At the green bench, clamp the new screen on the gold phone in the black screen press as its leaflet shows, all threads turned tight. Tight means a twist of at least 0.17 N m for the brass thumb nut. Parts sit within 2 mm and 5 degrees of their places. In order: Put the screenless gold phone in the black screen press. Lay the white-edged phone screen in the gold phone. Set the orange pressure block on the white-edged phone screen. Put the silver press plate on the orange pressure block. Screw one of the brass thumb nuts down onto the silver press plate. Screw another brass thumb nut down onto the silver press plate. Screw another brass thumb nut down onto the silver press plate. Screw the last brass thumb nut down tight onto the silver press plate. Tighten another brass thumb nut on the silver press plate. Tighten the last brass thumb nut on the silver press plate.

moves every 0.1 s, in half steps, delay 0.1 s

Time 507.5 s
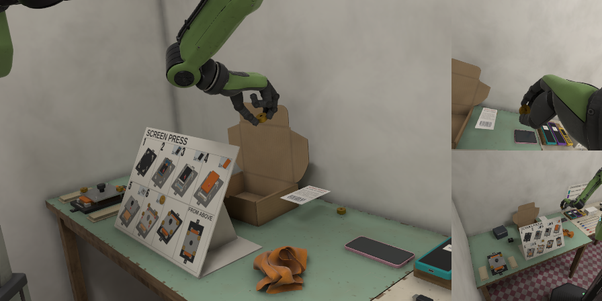C516 R511557499529590531588462529017t515531624i524562625m506562625r490542556e514476438

R498500502 B515501557
B518501563
B519501569
R497500503 B520501574
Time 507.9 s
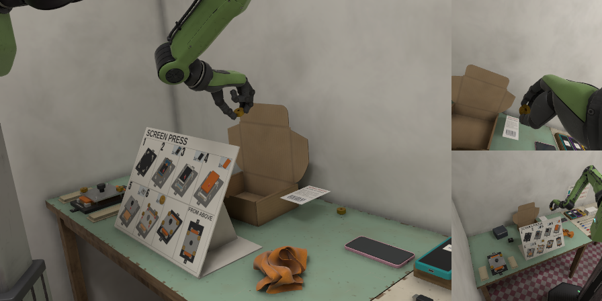C516 R498557525524590535582462542017t515531624i524562625m506562625r490542556e510476465

B521502579
R497498501500500500500 B523502583
B524502585
B524502585
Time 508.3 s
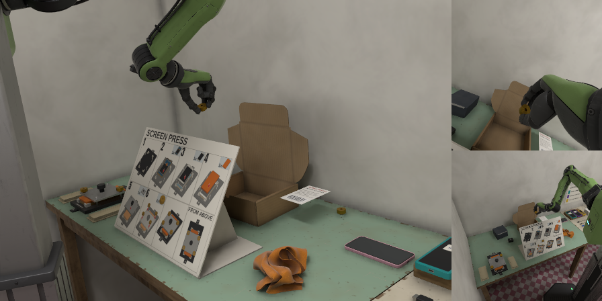C516 R473557557515590540570462560017t515531624i524562625m506562625r490542556e499476501

B523502586
B523502586
B523502584
B522502581
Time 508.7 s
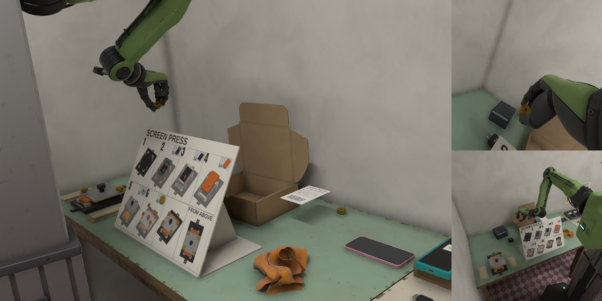C516 R439557585505591542554462575017t515531624i524562625m506562625r490542556e477476536

B521502576
Rt504520493i498488496r500501500 B520502572
B518502566
B516501559
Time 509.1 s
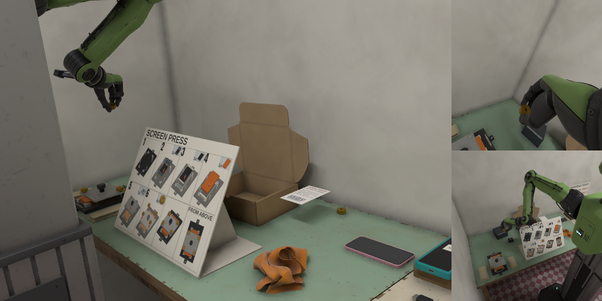C516 R398557603495591542533462586017t515531624i524562625m506562625r490543556e444476568

B514501552
B512501545
R502500499 B510501537
B507501528
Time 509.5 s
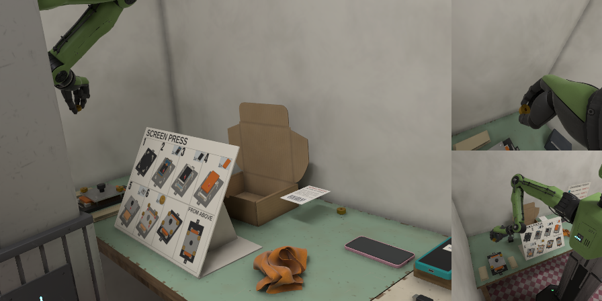C516 R375557608489591541522462590017t515531624i524562625m506562625r490543556e429476578

B505501518
R503498497 B502501509
hold
hold
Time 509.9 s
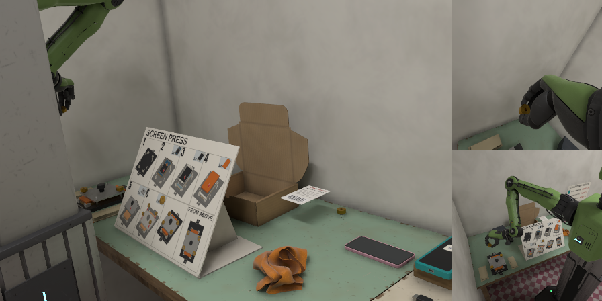C516 R365557610487591540517462591017t516531624i524562625m506562625r490543556e420476582

hold
hold
B500500500
R500508500e500508500
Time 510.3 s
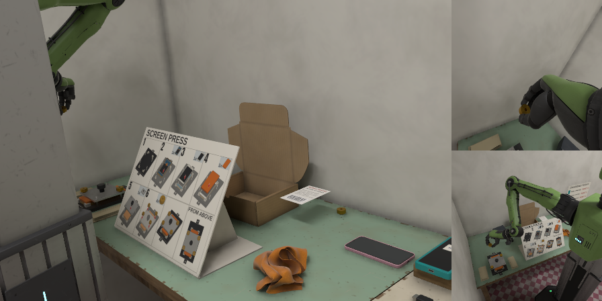C516 R365557610487591540517462591017t516531624i524562625m506562625r490543556e421476582

R502522499e500524500
R500540500e489530506
R499550498e476532511
R497554499t502520494e472532512
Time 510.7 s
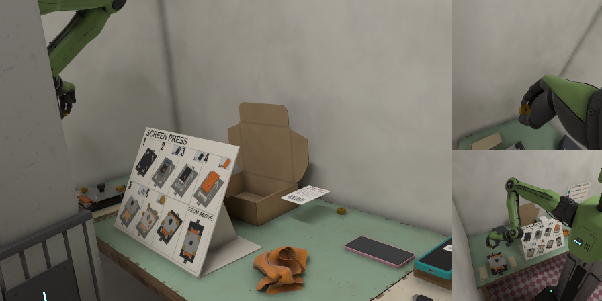C516 R365562610487590540517462591017t516531624i524562625m506562625r490543556e420479583

R497548499e492542503
R500536500e533562484
Re538550482
Re518522491
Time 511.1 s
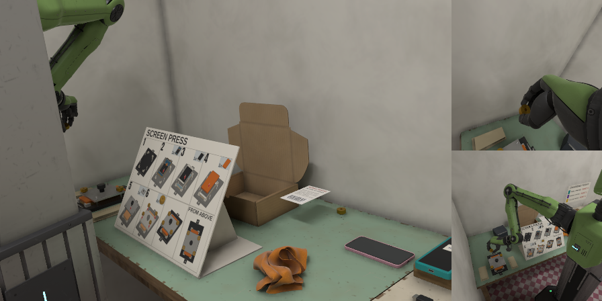C516 R365572610487591540517462591017t515530624i524562625m506562625r490543556e421491582

Re498498501
Re500502500
Re504504499
Re504506499
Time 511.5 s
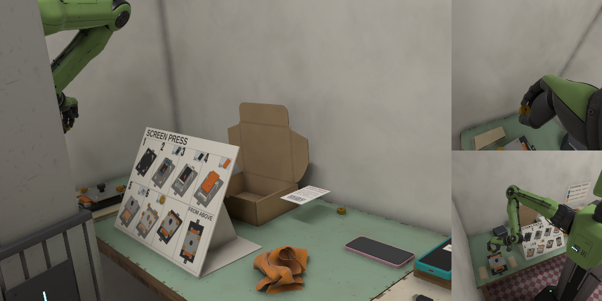C516 R365572610487591540517462591017t515530624i524562625m506562625r490543556e420490582

Re504506499
R502502499
R504518499494496496500
R513540500488490489500
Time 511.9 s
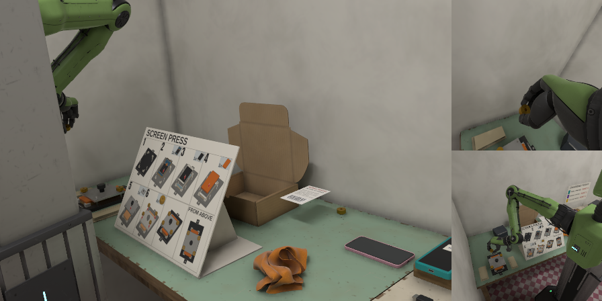C516 R365572610487591540517462591017t515530624i524562625m506562625r490543556e420490583

R523566498479484484500
R533582497474478480500e554548466
R532584493474474481500e579578442
R528580488476474485500e572576441
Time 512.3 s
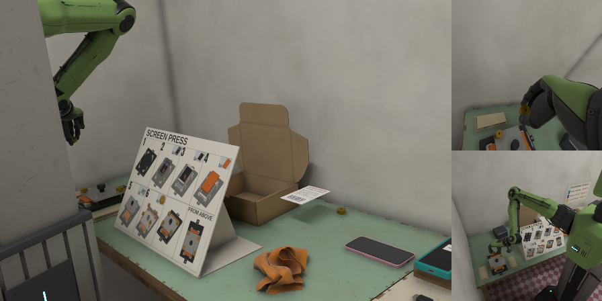C516 R370584609494596527504473596017t515530624i524562625m506562625r490543556e426495579

R526578484479470488500e550560450
R527582480480466490500e542554451
R529588473480464492500e540560446
R532588465483460495500e536562441
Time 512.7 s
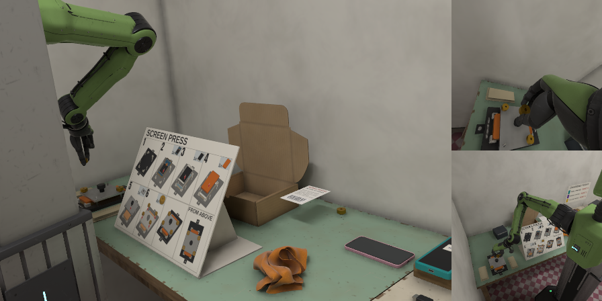C516 R377604605500600509478491597017t515530624i524562625m506562625r490543556e440512565

R530576464487462498500e531554443
R521556469492470501500e522540454
R512534481496482499500
R505516490498490501500
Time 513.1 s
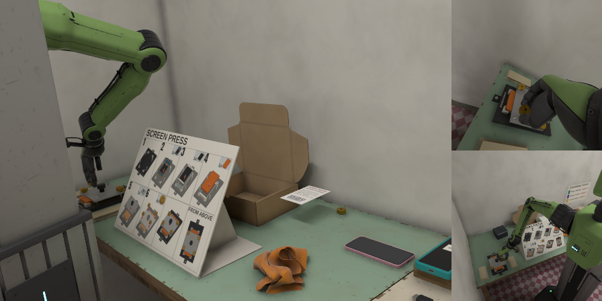C516 R382617598500600501457499590017t515530624i524562625m506562625r490543556e445520556

hold
R501502497
hold
hold
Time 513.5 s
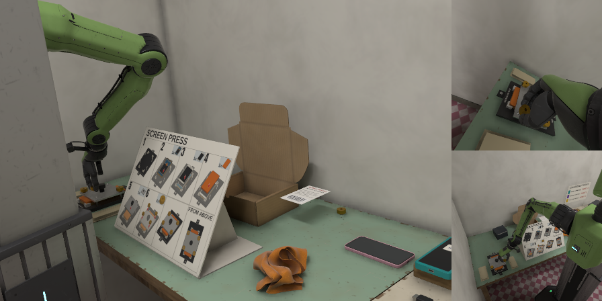C516 R383619597500600500453500588017t515530624i524562625m506562625r490543556e446522554

hold
hold
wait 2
R497502510503500501500
R494506519505500502500
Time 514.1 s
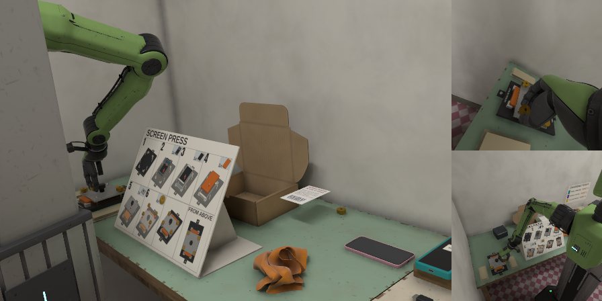C516 R383620597500600500453500588017t515530624i524562625m506562625r490543556e446522554

R495510515505500502500
R498512505504500501500
R498516501
R498520501503500501500
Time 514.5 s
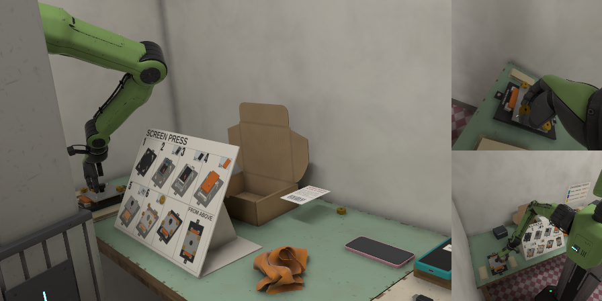C516 R382622599498600503453497588017t515530624i524562625m506562625r490543556e446527551

R500518500503500501500
R498512501
R500508500
R499508498
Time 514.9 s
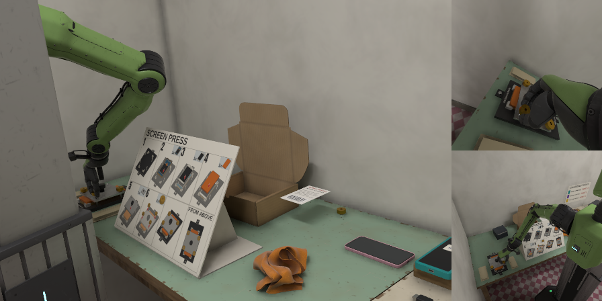C516 R382625600498600504453495588017t515530624i524562625m506562625r490543556e445532547

R499506498
R500506500
hold
R498502501t502520493i498487496m500493497
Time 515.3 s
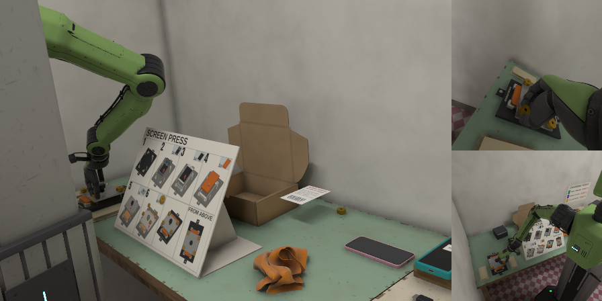C516 R382626599498600505453495588017t515530624i524562625m506561625r490543556e445534546

hold
hold
hold
R499500503497536499500
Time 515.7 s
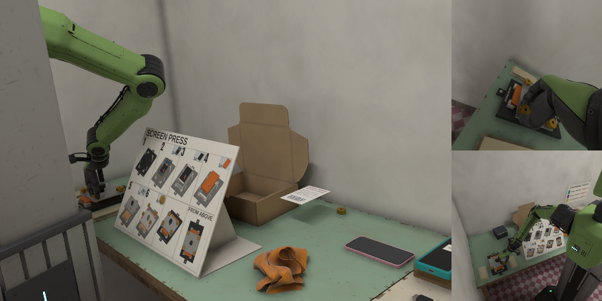C516 R382626599498600505453495588017t515530624i524561626m507562625r490543556e445534545

R499500503495572498500
R499500503493590498500
R499500503494592500500
R501500502496592499500
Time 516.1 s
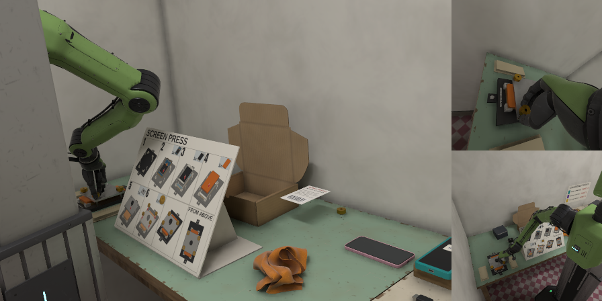C516 R382626599500600502499498600016t513530624i524561625m507562625r490543556e441543541

R501500502496592501500t505521493
R501500502498592501500
R500500500499590498500
R500500500501590497500
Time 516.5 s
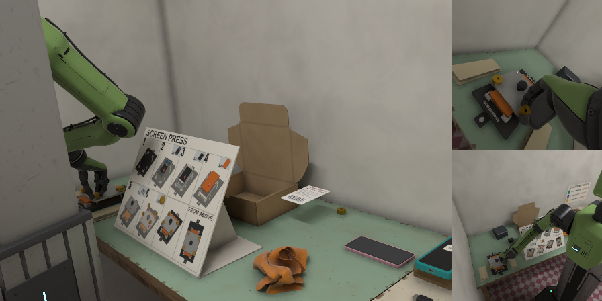C516 R382626599499600499560501580016t513530624i524561625m507562625r490543556e428556538

R500500500502590495500
R499500498506592492500t507521493
R497500499507586489500
R497498499506556492500
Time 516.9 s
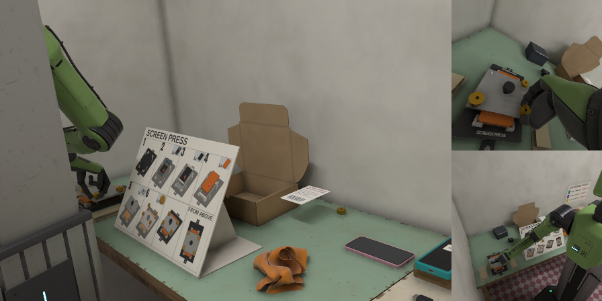C516 R382626599503600502596497527016t514530624i524561626m507562625r490543556e411565541

hold
Ri497486495m499491497
hold
R501500502t504515495i497490496m499494497
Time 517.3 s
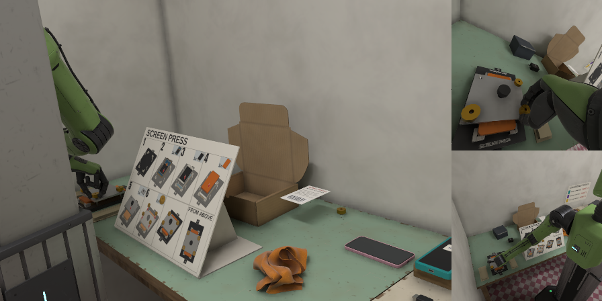C516 R381626599506600503599494511016t515531624i525562626m507562625r490543556e404566544

Rt501505499i499496499m500498499
Rt500499500i500501500m501501500
Rt500498500i501502500m501503500
Rt500497500i500503500m500504500
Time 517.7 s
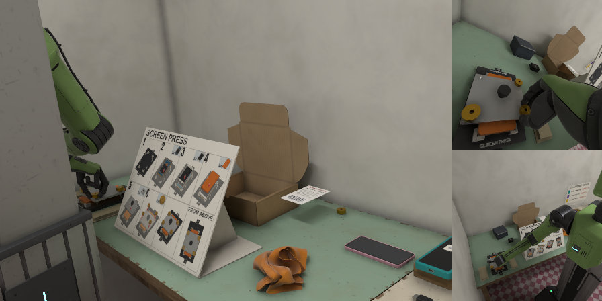C516 R381626599506600503599494511020t514529624i524563626m507563625r490543556e404566544

Rt500497500i500503500
Ri500503500m500502500
Rt500499500r500498504
R500500500498492501500r500497506
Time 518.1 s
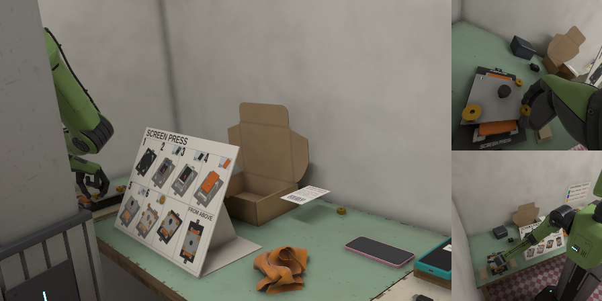C516 R381626599506600503599494511026t514526624i525567626m507567625r490543556e404566544

R503498501496454506500t501500500i499500500r500497507
R503498501493412511500r500499506
R504498499493388509500
R501500497496382506500
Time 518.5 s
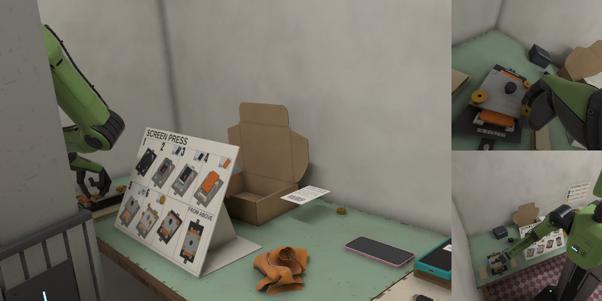C516 R382626600501600500587499550027t515526624i524567626m507567625r490540565e413564541

R499500498501380502500
R497500499502382499500
R499502498506382498500
R499502498506382500500t500504500i500496499m499496500r500500501
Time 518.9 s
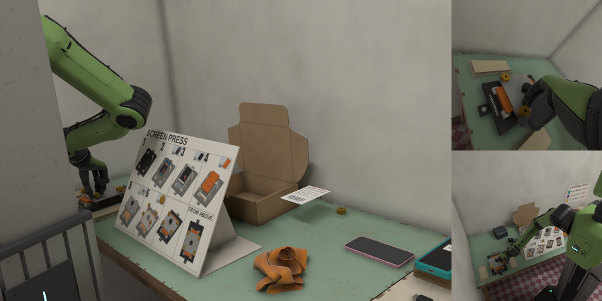C516 R382626600501600500521500598027t515526624i524567626m507567625r490540565e434552539

R499502498508382504500t500505500
R501500497508396504500t500501500i500498500m499500500
R502500499503474501500t500507498i500497499m500499499r500500499
R499500503494560500500t501514496i499493498m500495498r500500497
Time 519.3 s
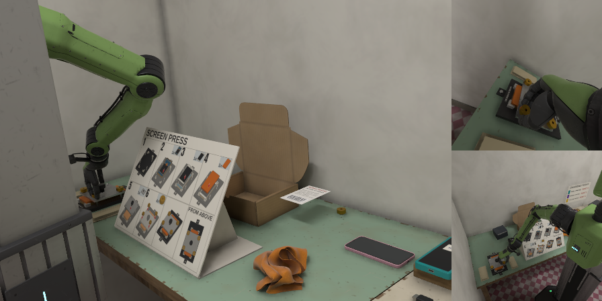C516 R382626599498600505449494586022t516528624i524564625m506565625r490540566e445535545

R496498501492608501500t502520494i498489497m500490497
R496498501492618501500t503521493m500492497r500500497
R497498503494620500500i498489497r500500497
R497498503496620501500t505517495i499491498m500494498r500500497
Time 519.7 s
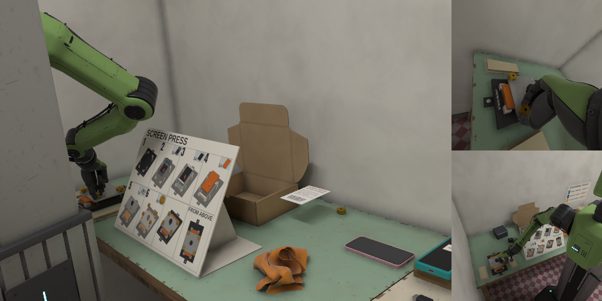C516 R382627599500600500519500598017t513531624i523563625m506562624r490540563e438547540

R499498503498620501500t505515496i499492498m500496499r500500497
R496498501501620497500t506513497i499494498m500497499r500501497
R496498501506620492500t505510497i499495498m500498499r500501497
R494498502507604489500t504506498i499497499m500499499
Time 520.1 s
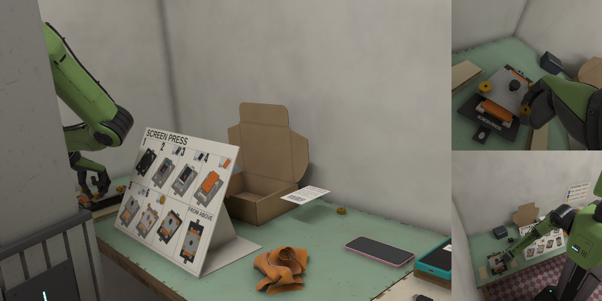C516 R382626599500600500586500552018t513530624i524563625m506562625r490541559e419562539

R499498503501526497500t501502500i500498500m500499500r500499501
R501498504496442506500t499499500i500499500m500499500r500499502
R505498502494394508500t499497501i500501500m500500499
R504500499496384506500t499497500i500503500m500502499
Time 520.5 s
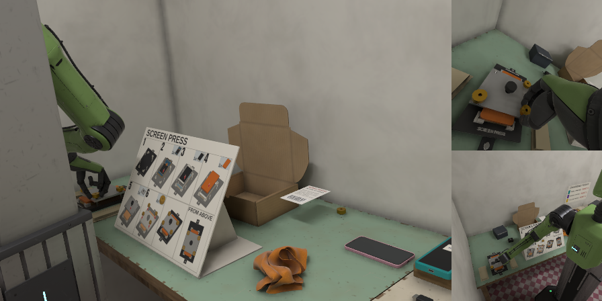C516 R381626600501600500587499550020t514529624i524563626m506564625r490540559e413564541

R499500498500380500500i500503500
R497500499504380499500t500499499i500502500
R499500498506382500500t501500500m500501501r500500503
R501502497506384500500t502505500i500496500m500498501r500500507
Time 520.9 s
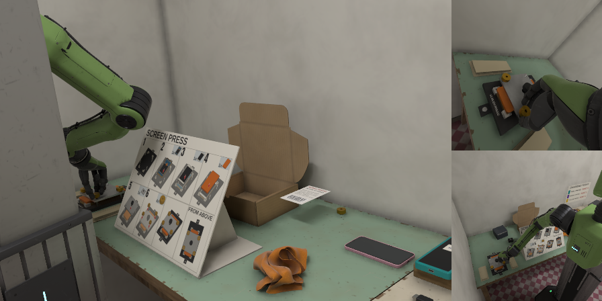C516 R381626600501600500520500598026t513526624i524567626m506566624r490540559e434552539

R501502497509382501500t502505499i500497499m500499500r500500506
R502502499510398503500t502515496i499492498m500494498r500501501
R503500501501474502500t502524492i498489496m500491496r500500497
R501500504494560500500t502521493r500500497
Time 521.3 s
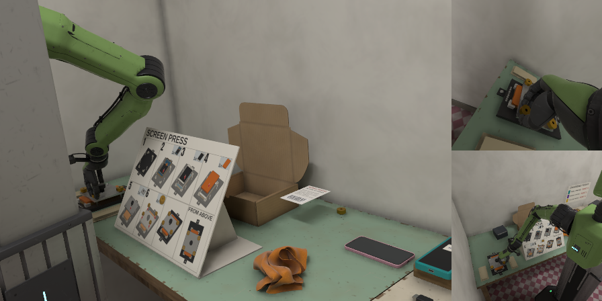C516 R382626599498600506449494586018t516530624i524562625m506564624r490540565e445535545

R499500504492610501500t501520493r500500497
R499498504492620501500t501519494i499492498m500494498r500500497
R501498504494620500500t501517494i499493498
R501500504496620499500t501516495m500495498r500501497
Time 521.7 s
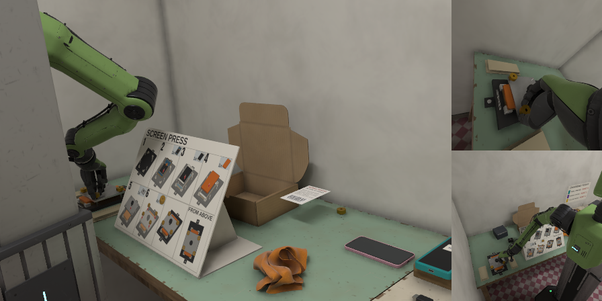C516 R381626599499600500519500598017t515531624i524562625m506563624r490540560e438547540

R501500504497620499500t501514495i499495498m499496498
R501500502501620497500t501513496m499497499r500501497
R500500500506620494500t502512496i499496499r500501498
R497500499509612488500t502513496
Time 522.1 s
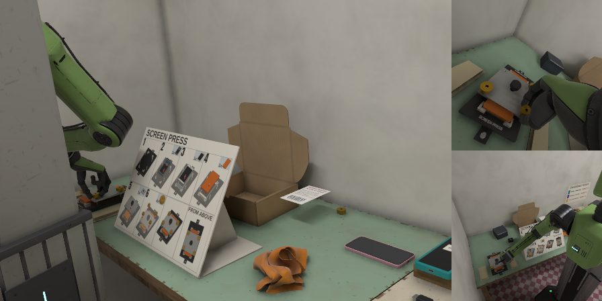C516 R381626599500600500586500551017t515531624i524562624m506564624r490542557e419562539

R497498499505572490500t502514496m500495498r500501499
Rt502514496i499492498m500493498
Ri498491497m500492497
R502498499500500500500
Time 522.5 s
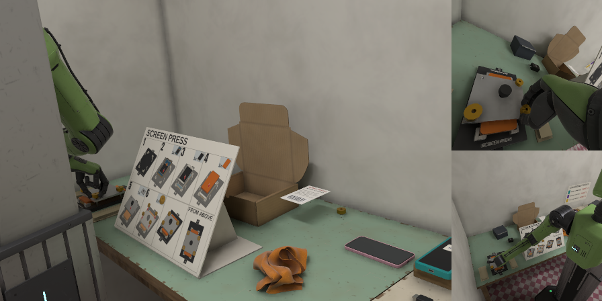C516 R381626599506600502599494511017t515532623i524563625m506565625r490543556e404566544

R502500499500492500500t501510497i499494498m500495498
R504500501496454506500t500504499i500498500m500499500
R504498501493412511500t499500500i501501500m500501500
R504498501493388509500t500499500i500503500m500503500
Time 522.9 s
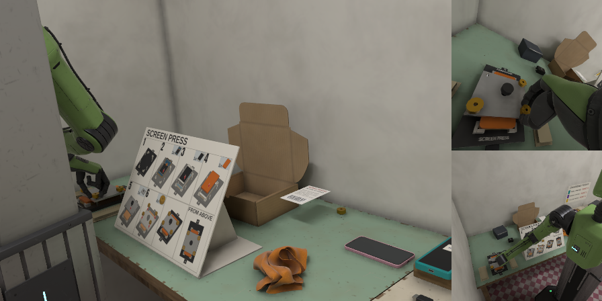C516 R381626600503600501595497531019t515530624i524563625m506564625r490543556e408565543

R502500499495382504500t500500499i500503500
R499502498498380501500t499501499m500501500
R499502498503380501500
R499500498506380500500
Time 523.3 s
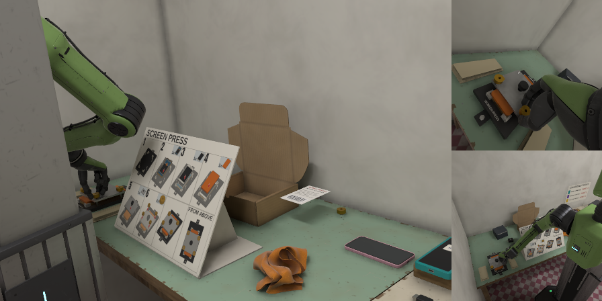C516 R382626600500600499541501591024t516528624i524566625m506567624r490543556e428556538

R501500497506382500500t499499501i500497501m501498501r500498510
R499502498509382501500t500498501i500497500m501497501
R501502497508396504500t500502500i499499500m501500500
R500500500501474504500t501514497i499494498m500495498r500500501
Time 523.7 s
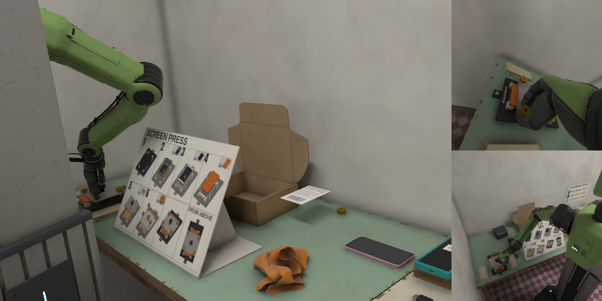C516 R382627599499600505453495588023t515527624i524564625m507564625r490541565e445535545

R498498501494558500500t502522493i498490496m499491496r500500497
R496498501491608499500t502520494
R496496501492618501500i499491497r500500497
R499496503494620502500t503517495i499491498m500495498r500500497
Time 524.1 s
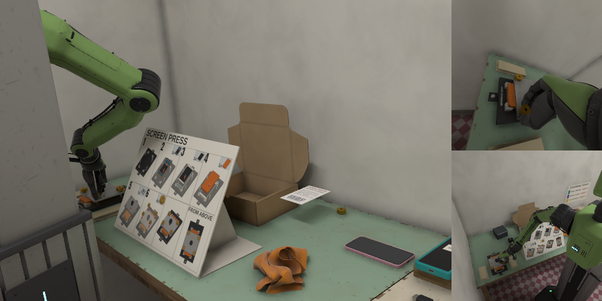C516 R382627599500600501498499600017t514530624i523562625m506562624r490541563e441542541

R499498503496620501500t504516495i499492498
R499498503497620499500t504515496i498493498m500496499r500500497
R496498501501618496500t504513496i499495498m500497499
R496498501506620492500t504511497i499495499m500498499r500501497
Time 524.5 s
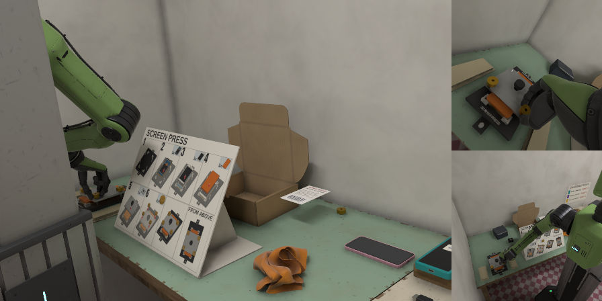C516 R382627599499600499573501568017t514530624i524562625m506562624r490541559e424559538

R496498501507604491500t503507498i499497499m500498499
R499496503503526497500t501502500i499498500m500499500r500500501
R503498501496442506500t500499500i500500499m500499500
R505498502494392508500t500497500i500501499m500500499
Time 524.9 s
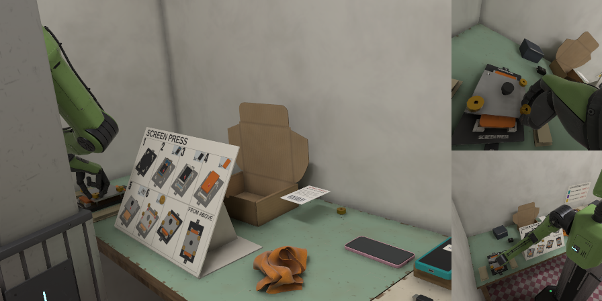C516 R381627599502600501595497532019t514530624i524564626m506564625r490541558e408565542

R502498499496382506500t500497500i500503500m500502500
R499498498500382500500t499499500m500502500
R499500498504382499500m500501500
R499502498506382500500i500501500m500501500r500499503
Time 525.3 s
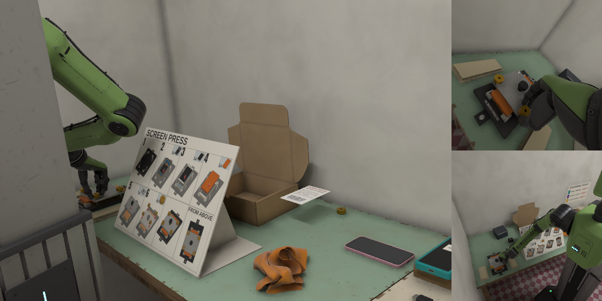C516 R382626599500600499541501591025t514526624i524566625m506566625r490541559e429556538

R501502497506382500500t501505500i500497500m500497501r500499507
R501502497509382501500t502508499m500498500
R502502499510398503500t503518495i499492498m500493498r500501501
R501500502503474501500t502519493i499492497m500493496r500500497
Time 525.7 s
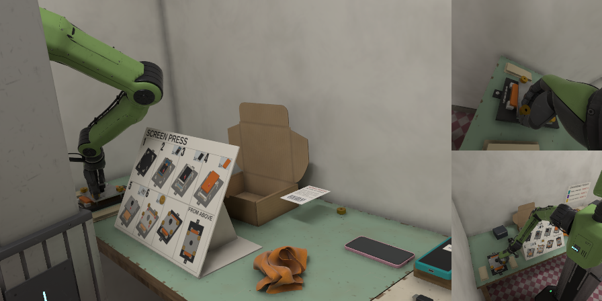C516 R382627599499600504460496591019t515530624i524564625m506564625r490540565e443538543

R499498503494560500500t500512496i499495498m500496498r500500497
R497498503492608501500r500500497
R499498504492620501500t500514496i499494498m500495498r500500497
R499498504494620500500t501515495m500494498
